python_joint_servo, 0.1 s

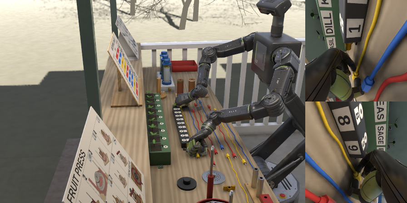R joints 76 6 -118 73 36 -86 75, 548 -113 0, 3 -64 -77, 100 2 2, 8, tips 17 30 106, 18 61 107, 6 43 74, -10 40 66, -22 39 60. L joints 46 53 -74 83 3 -67 41, 539 475 2, 0 74 -67, -100 -1 -1, 8, tips 17 -29 106, 18 -61 109, 6 -44 74, -10 -41 66, -21 -39 60. Torso joints 402. Base. Camera 814 1810 886, -4 -92 -40, -100 5 -2
right.servo_j([1.329, 0.096, -2.064, 1.278, 0.624, -1.509, 1.301])
right.gripper.move(0.008)
right.move_thumb(0.017, 0.030, 0.106)
right.move_index(0.018, 0.061, 0.107)
right.move_middle(0.006, 0.043, 0.074)
right.move_ring(-0.010, 0.040, 0.066)
right.move_little(-0.022, 0.039, 0.060)
left.servo_j([0.809, 0.924, -1.284, 1.446, 0.052, -1.165, 0.723])
left.gripper.move(0.008)
left.move_thumb(0.017, -0.029, 0.106)
left.move_index(0.018, -0.061, 0.109)
left.move_middle(0.006, -0.044, 0.074)
left.move_ring(-0.010, -0.041, 0.066)
left.move_little(-0.021, -0.039, 0.060)
torso.move(0.402)
base.move(0.000, 0.000, 0.000)

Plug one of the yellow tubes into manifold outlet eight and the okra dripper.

right.servo_j([1.320, 0.093, -2.068, 1.275, 0.629, -1.504, 1.298])
right.gripper.move(0.000)
right.move_thumb(0.019, 0.049, 0.097)
right.move_index(0.021, 0.044, 0.097)
right.move_middle(0.006, 0.043, 0.071)
right.move_ring(-0.010, 0.040, 0.063)
right.move_little(-0.021, 0.039, 0.057)
left.servo_j([0.803, 0.922, -1.291, 1.440, 0.056, -1.162, 0.721])
left.gripper.move(0.000)
left.move_thumb(0.019, -0.046, 0.098)
left.move_index(0.022, -0.045, 0.099)
left.move_middle(0.006, -0.044, 0.071)
left.move_ring(-0.010, -0.041, 0.063)
left.move_little(-0.021, -0.039, 0.058)
